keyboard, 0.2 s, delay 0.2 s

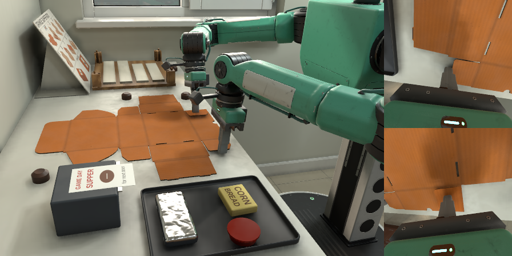R 21 402 982, 5 96 -26, -22 27 94, 0. L 88 404 726, -6 100 -2, -24 1 97, 0. Base. Camera 421, 1 43 90, 100 -2 0

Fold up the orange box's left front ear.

L> d1 r11 w5 k2 j7
